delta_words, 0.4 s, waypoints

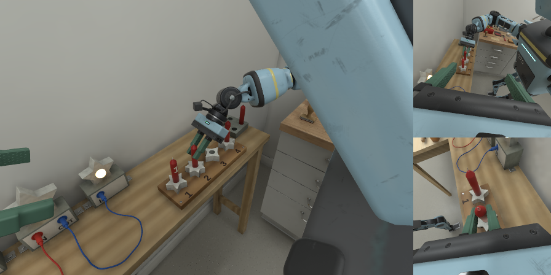R -48 461 498, -54 69 -48, -66 0 75, 20. L -220 196 167, 66 40 64, 70 -1 -71, 110. Base. Camera 566, -1 62 78, 100 1 0

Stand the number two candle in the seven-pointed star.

R right 0 open 18 L right 0
